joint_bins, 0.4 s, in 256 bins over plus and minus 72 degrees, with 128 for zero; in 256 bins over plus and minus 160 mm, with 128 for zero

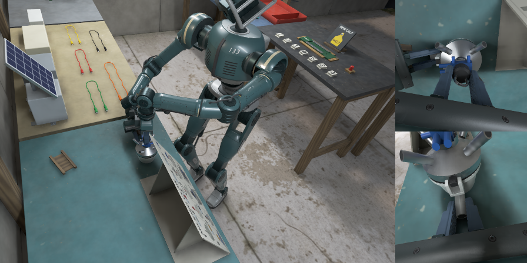R joints 30 31 -43 84 -93 48 -57, 523 -67 17, 30 79 -53, 94 -35 1, 18. L joints 83 5 -85 60 -98 90 -162, 548 0 132, 0 0 -100, 61 80 0, 29. Torso joints 402. Base. Camera 1056 637 983, -57 -43 -70, -68 72 12

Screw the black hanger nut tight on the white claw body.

128 128 128 128 128 128 128 18 128 128 128 128 127 128 128 102 128 128 128 128
